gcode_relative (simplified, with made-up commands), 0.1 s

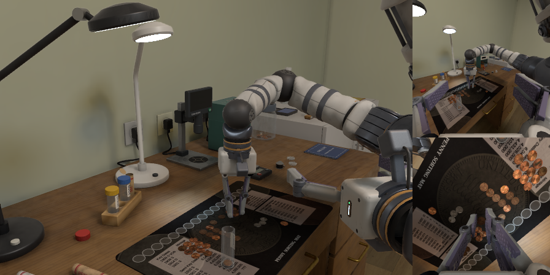R 389 -273 52, 0 0 -100, 99 -16 0, 17. L 355 75 278, -12 -99 -7, -99 12 2, 120. Camera 641 505 474, -21 -93 -29, -97 22 0

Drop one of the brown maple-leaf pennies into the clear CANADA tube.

T1 G91 G1 X2.5 Y5.8 Z4.3 A0.0 B-0.1 C-3.0 S13.0
